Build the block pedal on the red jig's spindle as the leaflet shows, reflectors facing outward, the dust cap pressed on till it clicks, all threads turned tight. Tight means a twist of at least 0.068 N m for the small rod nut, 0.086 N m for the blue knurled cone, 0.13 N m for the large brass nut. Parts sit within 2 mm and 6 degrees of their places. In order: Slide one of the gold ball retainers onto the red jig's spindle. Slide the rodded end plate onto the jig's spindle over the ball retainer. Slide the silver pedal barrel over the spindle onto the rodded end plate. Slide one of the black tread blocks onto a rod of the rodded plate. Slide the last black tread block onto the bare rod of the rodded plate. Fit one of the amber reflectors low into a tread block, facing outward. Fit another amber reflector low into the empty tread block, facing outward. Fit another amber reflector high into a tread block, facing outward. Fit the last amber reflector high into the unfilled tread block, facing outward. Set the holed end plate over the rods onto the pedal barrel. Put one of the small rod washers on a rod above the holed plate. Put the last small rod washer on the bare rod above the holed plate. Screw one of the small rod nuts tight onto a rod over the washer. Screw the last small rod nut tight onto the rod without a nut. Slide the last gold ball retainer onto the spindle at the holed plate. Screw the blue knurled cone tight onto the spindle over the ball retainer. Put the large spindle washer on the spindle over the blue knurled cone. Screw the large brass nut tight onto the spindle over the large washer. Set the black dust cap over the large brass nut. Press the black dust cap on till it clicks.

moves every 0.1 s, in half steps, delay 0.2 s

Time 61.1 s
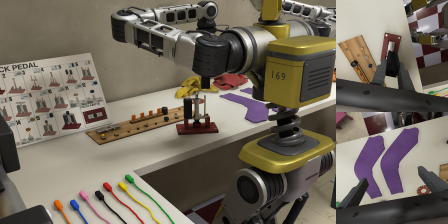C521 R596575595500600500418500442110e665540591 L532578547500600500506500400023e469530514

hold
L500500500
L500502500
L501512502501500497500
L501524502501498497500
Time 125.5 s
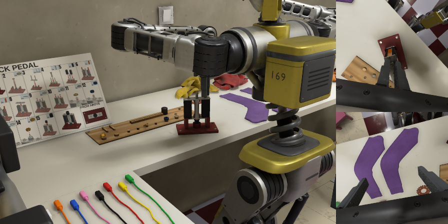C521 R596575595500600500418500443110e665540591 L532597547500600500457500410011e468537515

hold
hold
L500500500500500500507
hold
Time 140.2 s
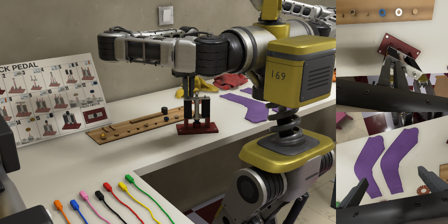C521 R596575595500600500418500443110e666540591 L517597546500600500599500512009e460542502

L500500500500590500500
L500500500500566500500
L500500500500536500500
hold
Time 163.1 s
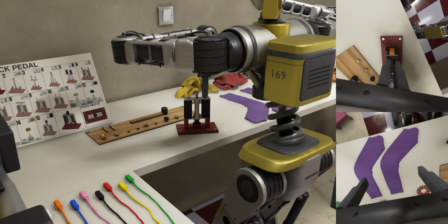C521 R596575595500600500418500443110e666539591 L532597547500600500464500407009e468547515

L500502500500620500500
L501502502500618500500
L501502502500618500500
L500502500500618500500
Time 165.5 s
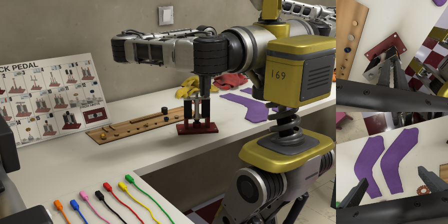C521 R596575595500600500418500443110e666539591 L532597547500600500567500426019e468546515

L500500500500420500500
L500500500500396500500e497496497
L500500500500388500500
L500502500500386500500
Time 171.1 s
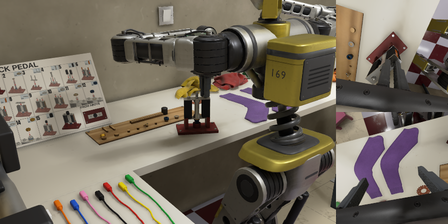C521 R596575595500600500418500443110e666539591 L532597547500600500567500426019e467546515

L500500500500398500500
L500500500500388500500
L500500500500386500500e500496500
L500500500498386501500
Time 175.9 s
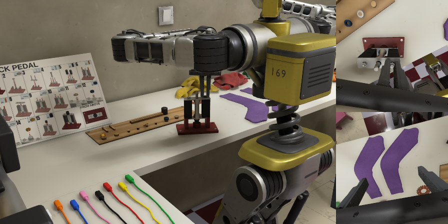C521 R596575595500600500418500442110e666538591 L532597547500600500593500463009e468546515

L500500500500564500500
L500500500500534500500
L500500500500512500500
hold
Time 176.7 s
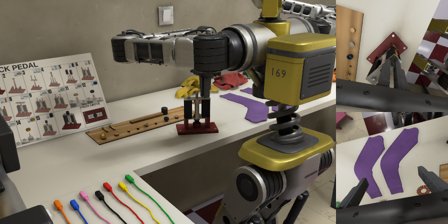C521 R596575595500600500418500443110e666538591 L532597547500600500564500423009e468546515

L500500500500398500500e497496499
L500500500500388500500
L500500500500386500500
L500500500500386500500
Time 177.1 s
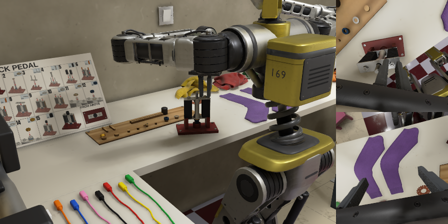C521 R596575595500600500418500443110e666539591 L532598547500600500599500489016e467546515

L500500500500384500500
L500500500500384500500
L500500500498386501500e503494503
L500500500498386501500
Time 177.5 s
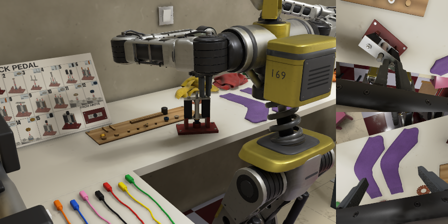C521 R596575595500600500418500443110e666539591 L532597547500600500572499570016e467547515

L500500500500386500500
L500500500500386500500
L500500500500386500500
L500500500500386500500
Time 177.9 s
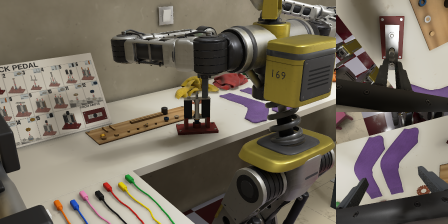C521 R596575595500600500418500443110e666539591 L532597547500600500493500600016e467546515

L500500500498386501500
L500500500498384501500
L500500500500384500500e503494501
L500500500500386500500
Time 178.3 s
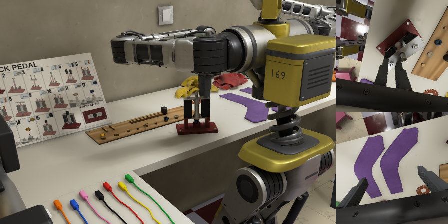C521 R596575595500600500418500443110e666539591 L532597547500600500426500568016e467547515

L500500500500386500500
L500500500500386500500
L500500500500386500500
L500500500498386501500
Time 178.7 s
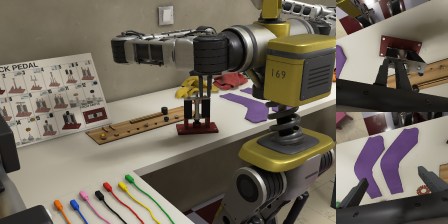C521 R596575595500600500418500442110e666539591 L532597547500600500401500487016e467547515

L500500500498390501500e501494502
L500500500500410500500
L500500500500438500484
L500500500500488500500
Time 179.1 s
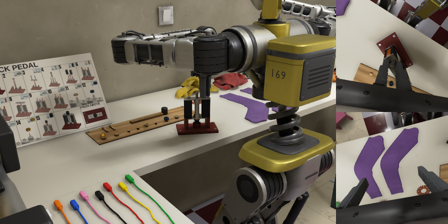C521 R596575595500600500418500443110e666539591 L532597547500600500449500414016e467547515

L500500500500538500500
L500500500500580500500
L500500500500604500500
L500500500500612500500
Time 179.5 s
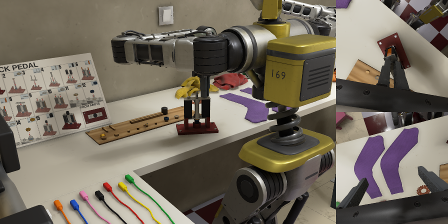C521 R596575595500600500418500443110e666539591 L532597547500600500432500427009e468547515

L500500500500614500500
L500500500500614500500e497492499
L500500500500614500500
L500500500500614500500
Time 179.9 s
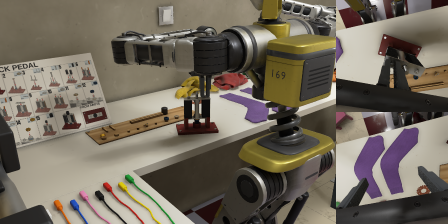C521 R596575595500600500418500443110e666539591 L532597547500600500400500504009e468546515

L500500500500616500500
L500500500500616500500
L500500500500614500500
L500500500500614500500
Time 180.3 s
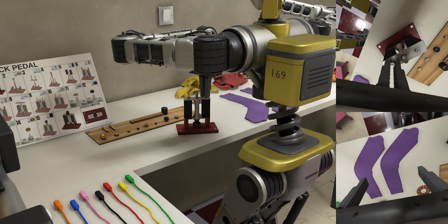C521 R596575595500600500418500442110e666539591 L532597547500600500439500579009e468547515

L500500500500614500500
L500500500500614500500e500496500
L500500500500614500500
L500500500500616500500
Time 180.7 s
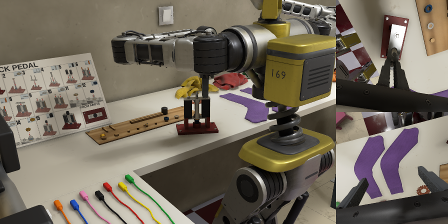C521 R596575595500600500418500443110e666539591 L532597547500600500521500598009e468547515

L500500500500616500500
L500500500500614500500
L500500500500614500500e500496500
L500500500500614500500
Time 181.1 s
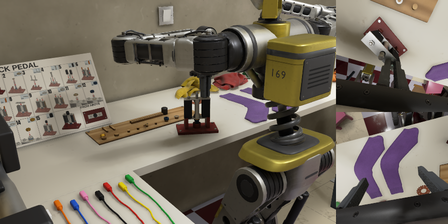C521 R596575595500600500418500443110e666539591 L532598547500600500588500547009e468547515

L500500500499614498500
L500500500499614498500
L500500500500610500500
L500500500500592500500e497494499
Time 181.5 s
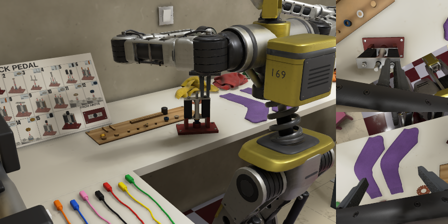C521 R596575595500600500418500443110e666539591 L532598547500600500593500463009e467546515

L500500500500566500500
L500500500500534500500
L500500500500512500500
hold
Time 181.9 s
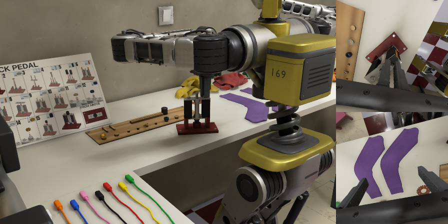C521 R596575595500600500418500443110e666539591 L532598547500600500563500422009e467546515

hold
L500500500500476500510
L500500500500448500507
L500500500500422500500
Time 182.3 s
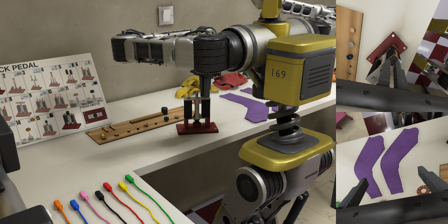C521 R596575595500600500418500443110e666539591 L532598547500600500567500426011e467546515

L500500500500402500500
L500500500500392500500
L500500500500390500500e500498500
L500500500500390500500
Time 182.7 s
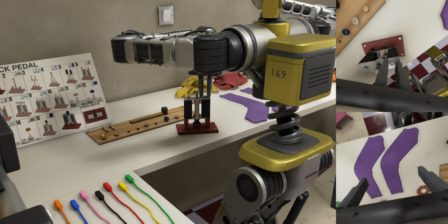C521 R596575595500600500418500443110e666539591 L532598547500600500599500486016e467547515

L500500500500390500500
L500500500500390500500
L500500500498394501500e501494502
L500500500498414501500
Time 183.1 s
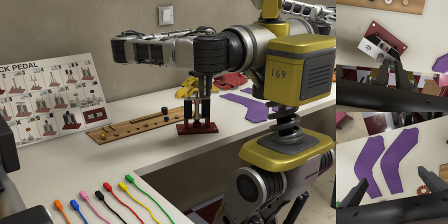C521 R596575595500600500418500443110e666539591 L532598547500600500577500564016e467547515

L500500500500438500484
L500500500500466500500
hold
hold
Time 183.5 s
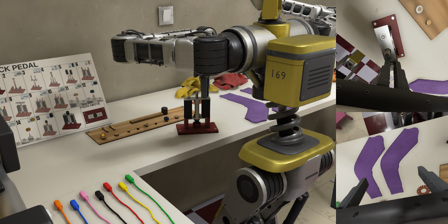C521 R596575595500600500418500443110e666539591 L532598547500600500537500593009e467546515

L500500500500504500500
L500500500500524500500
L500500500500548500500
L500500500500574500500
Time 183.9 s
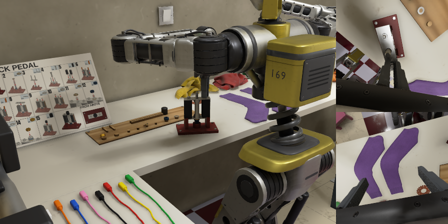C521 R596575595500600500418500443110e666539591 L532598547500600500544500590009e467546515

L500500500500596500500
L500500500500604500500
L500500500500602500500
L500500500500586500500e497494499
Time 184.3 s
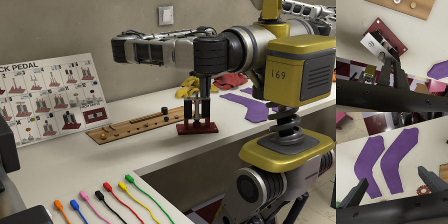C521 R596575595500600500418500443110e666539591 L532598547500600500590500544009e467546515

L500500500500564500500
L500500500500542500500
L500500500500526500500
L500500500500512500500
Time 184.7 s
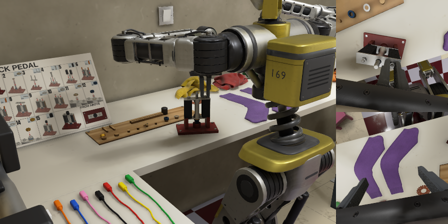C521 R596575595500600500418500443110e666539591 L532598547500600500600500496010e467546515

L500500500500504500500
hold
hold
L500500500500500500510
L500500500500500500506
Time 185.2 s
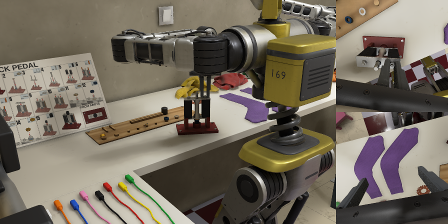C521 R596575595500600500418500443110e666539591 L532598547500600500600500490010e467546515

hold
hold
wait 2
L500488500
L500476500
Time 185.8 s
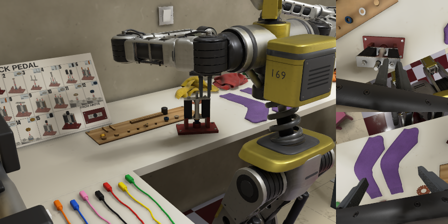C521 R596575595500600500418500443110e666539591 L532598547500600500600500490016e467546515

L500476500
L498480501
L490470501500494500500
L477462502500488500500
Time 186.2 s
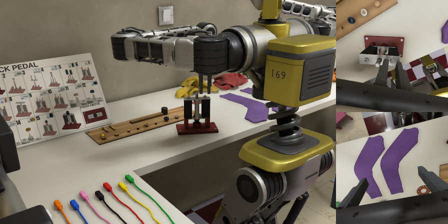C521 R596575595500600500418500443110e666539591 L532593547500600500600500490016e468543515

L453474506500476500500
L431494510500464500515
L414518509500456500500
L406538510500452500500
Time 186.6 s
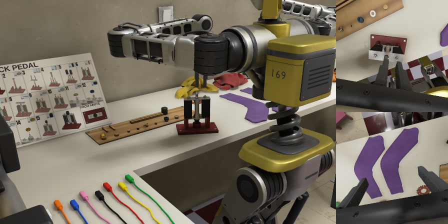C521 R596575595500600500418500443110e666539591 L526587548500600500600500500016e465541511

L407548512500452500500
L407550512500452500500e481518447
L406550510501454502500
L409552511501454502500
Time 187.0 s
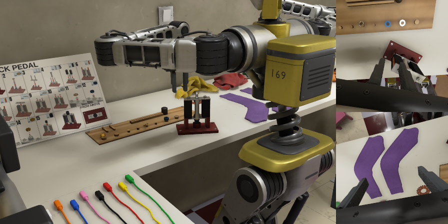C521 R596575595500600500418500443110e666538591 L504596551501600500592500539031e457546494

L415554511500456500500
L420554509500458500500
L436556506501466502500
L455554505501476502500
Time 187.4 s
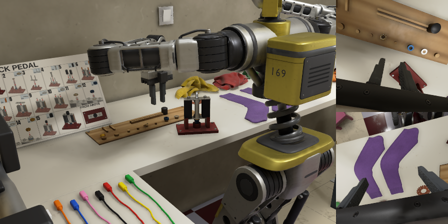C521 R596575595500600500418500442110e666538591 L484607553501600500573500568031e455551486

L476546504
L492534503
L500518500
hold
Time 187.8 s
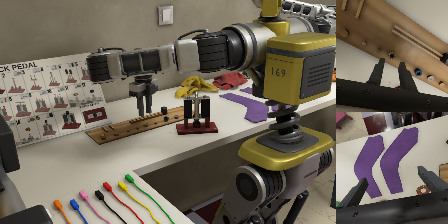C521 R596575595500600500418500443110e666538591 L476618554500600500562500578031e455555486

hold
hold
hold
Re497512503 L501518502500498500500e500518500
L498536501e502526499
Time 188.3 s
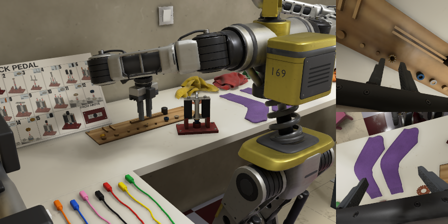C521 R596575595500600500418500443110e666538591 L476620554500600500562500578031e455555485

L498538501e503518501
L500528500
L502516499
hold
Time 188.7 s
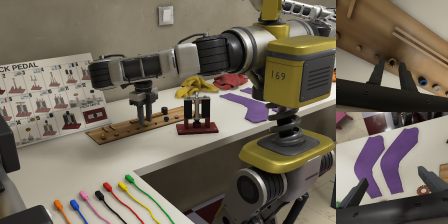C521 R596575595500600500418500443110e666540591 L475626554500600500562500579031e456559486

hold
L500500500500500500486
hold
hold
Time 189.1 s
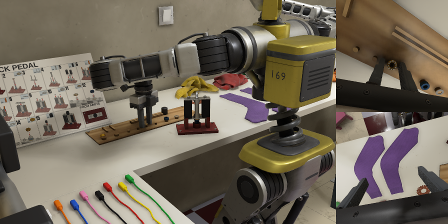C521 R596575595500600500418500443110e666540591 L476627554500600500562500579030e456559486

hold
L497500503
L490500508
L487500511
L487500511
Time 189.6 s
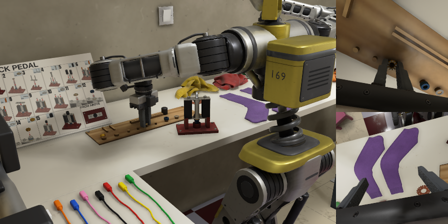C521 R596575595500600500418500443110e666540591 L475628555500600500562500579019e456559487

L488500508500500500509
hold
hold
hold
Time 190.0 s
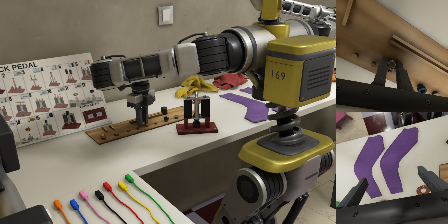C521 R596575595500600500418500443110e666540591 L472628557500600500562500579028e456560488

L502502499
L503504497
L505506496
hold
hold
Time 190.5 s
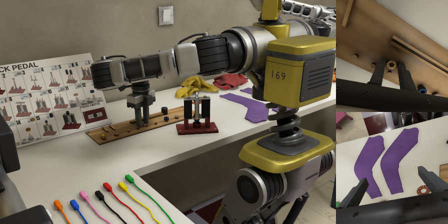C521 R596575595500600500418500443110e666540591 L473628556500600500562500579028e456560487

L500500500500500500487
hold
hold
hold
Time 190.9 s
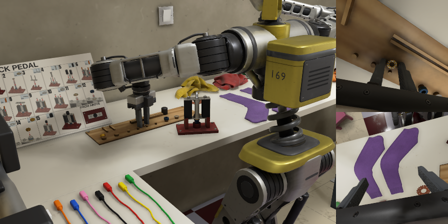C521 R596575595500600500418500443110e666540591 L473628556500600500562500579019e456560487

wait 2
L500484500
L500470500
L502472499
L506476498
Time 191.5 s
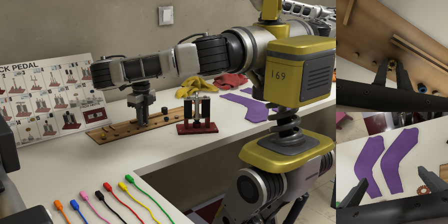C521 R596575595500600500418500443110e666540591 L473625556500600500562500579019e456559487

L522466496
L542452493
L566440487
L582432486
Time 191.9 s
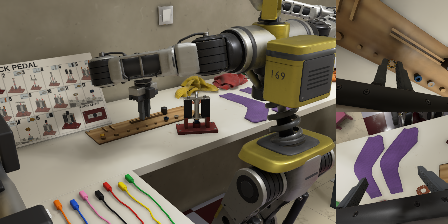C521 R596575595500600500418500443110e666540591 L477619555500600500562500579019e455557487

L588430484
L589432483e505468532
L591432482
L591432482
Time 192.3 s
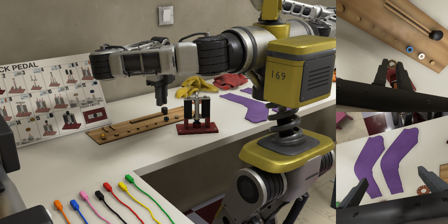C521 R596575595500600500418500443110e666540591 L497602552500600501562500579019e456550492

L591434482
L588440484
L572456487
L554476489
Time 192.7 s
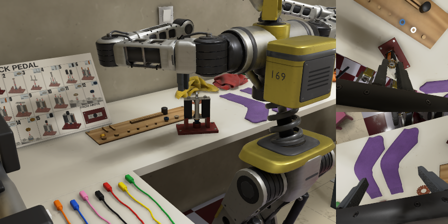C521 R596575595500600500418500443110e666540591 L515589548499600500562500579019e459545501

L530500494
L510518499
L503518501
hold
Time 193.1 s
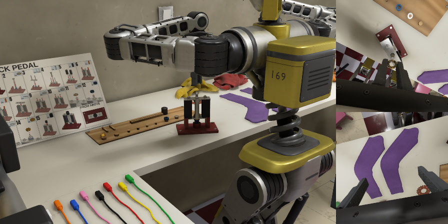C521 R596575595500600500418500443110e666540591 L524587546500600500562500579019e464543509

hold
hold
L500516500
L500532500
L500538500
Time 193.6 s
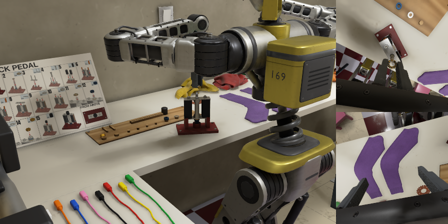C521 R596575595500600500418500443110e666540591 L525588546500600500562500579019e464544509

L500538500
L500532500
L500524500
L500512500
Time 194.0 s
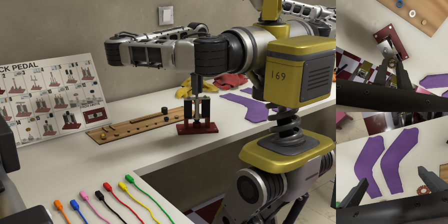C521 R596575595500600500418500443110e666540591 L525596546500600500562500579019e463548509

hold
hold
L499500498500500500510
L499500498500500500508
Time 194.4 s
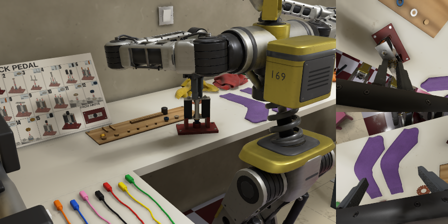C521 R596575595500600500418500443110e666540591 L525598546500600500562500579019e463549509

hold
hold
hold
hold
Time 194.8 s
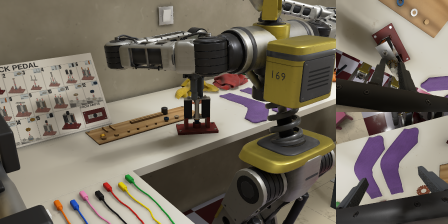C521 R596575595500600500418500443110e666540591 L525598546500600500562500579027e463549508

hold
L499488503
L499476503
L500474500
L498478501500498500500
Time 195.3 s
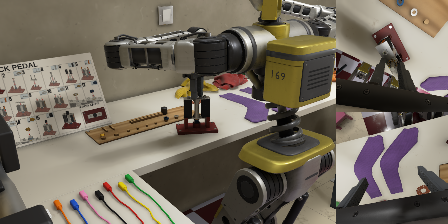C521 R596575595500600500418500443110e666540591 L524597546500600500562500579027e463548509

L488472508500490500500
L474464518500478500503
L456472531500462500500e490480482
L444488539500450500500e489488481
